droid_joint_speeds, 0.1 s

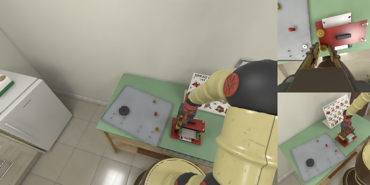R joints 18 -4 42 113 -1 28 11, 407 -122 171, 0 -1 -100, -47 -88 1, 36. Torso joints 349. Base. Camera 51 185 974, 62 -4 -79, -6 -100 0

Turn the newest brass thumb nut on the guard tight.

[-0.02, 0.03, -0.01, 0.00, -0.05, -0.01, -2.02, 0.73, 0.000, 0.000, 0.000, 0.00]
